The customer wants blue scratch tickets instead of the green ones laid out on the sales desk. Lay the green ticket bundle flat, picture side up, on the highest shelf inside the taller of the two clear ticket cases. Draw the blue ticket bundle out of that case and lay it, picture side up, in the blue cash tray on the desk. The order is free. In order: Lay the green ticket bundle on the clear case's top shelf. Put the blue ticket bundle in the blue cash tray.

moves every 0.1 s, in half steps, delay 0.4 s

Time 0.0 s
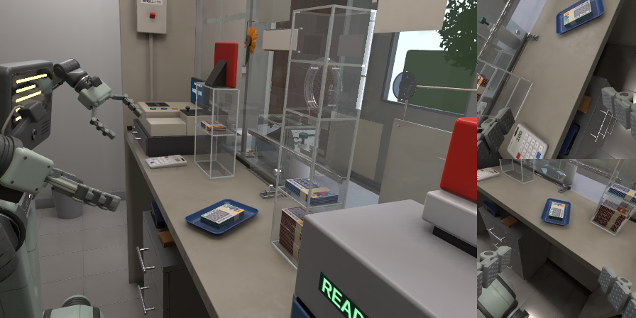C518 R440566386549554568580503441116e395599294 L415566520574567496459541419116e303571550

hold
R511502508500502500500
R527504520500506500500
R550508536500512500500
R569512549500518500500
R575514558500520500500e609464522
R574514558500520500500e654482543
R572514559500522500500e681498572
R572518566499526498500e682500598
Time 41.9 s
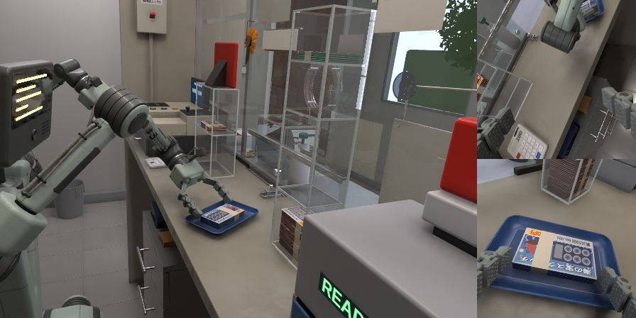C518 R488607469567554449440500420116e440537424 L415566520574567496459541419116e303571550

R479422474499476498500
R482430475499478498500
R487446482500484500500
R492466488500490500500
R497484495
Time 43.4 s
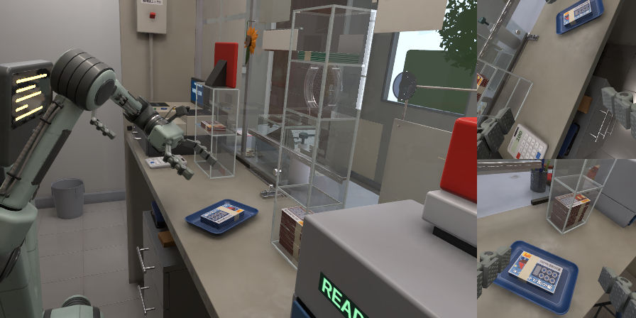C518 R480579463578553467461500408116e432521403 L415566520574567496459541419116e303571550

hold
hold
hold
hold
hold
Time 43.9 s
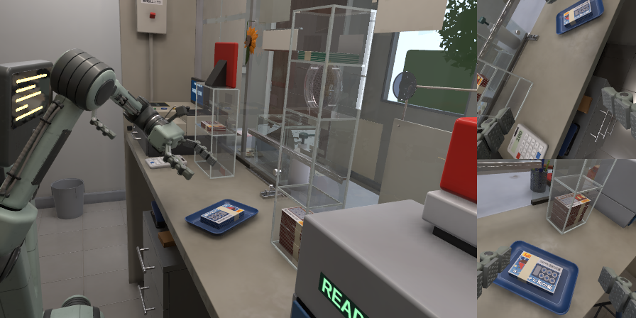C518 R480579463578553467461500408116e432521403 L415566520574567496459541419116e303571550

done
